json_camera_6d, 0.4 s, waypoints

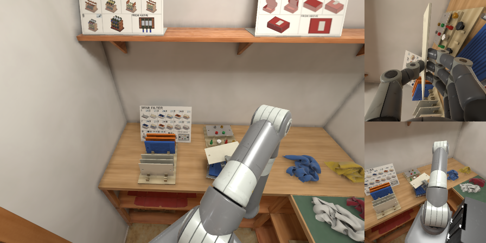R 265 227 908, -6 -50 87, 24 83 50, 0, tips 0 -12 175, 30 10 178, 0 10 178, -30 10 178. Base. Head -35 41. Camera 1853, 0 -75 -66
{"arm": {"position": [0.265, 0.227, 0.908], "rotation": [0.968, -0.240, -0.070, 0.242, 0.834, 0.496], "gripper": 0.000, "thumb": [0.000, -0.012, 0.175], "index": [0.030, 0.010, 0.178], "middle": [0.000, 0.010, 0.178], "ring": [-0.030, 0.010, 0.178]}, "base": [0.000, 0.000, 0.000], "head": [-0.604, 0.720]}

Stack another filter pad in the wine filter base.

{"arm": {"position": [0.286, 0.285, 0.939], "rotation": [0.974, 0.148, -0.171, -0.042, 0.861, 0.508], "gripper": 0.000, "thumb": [0.000, 0.007, 0.166], "index": [0.030, 0.001, 0.174], "middle": [0.000, -0.001, 0.173], "ring": [-0.030, -0.001, 0.173]}, "base": [0.000, 0.000, 0.000], "head": [-0.603, 0.720]}
